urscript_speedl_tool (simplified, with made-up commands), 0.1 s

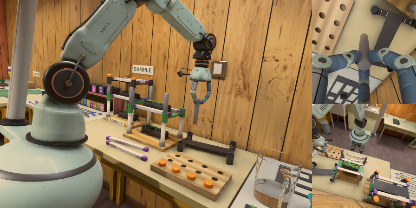R 197 138 849, 0 100 0, 63 0 78, 14, tips 0 -15 145, 13 8 145, -13 8 145. Base. Camera 401, 1 19 98, 100 -8 0

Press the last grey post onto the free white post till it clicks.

speedl(in_tool([0.165, 0.144, -0.098, 0.00, 0.00, 0.00]), a=5)
rq_move(223)
set_thumb([0.000, 0.000, 0.000])
set_index([0.000, 0.000, 0.000])
set_middle([0.000, 0.000, 0.000])
set_base([0.000, 0.000, 0.00])
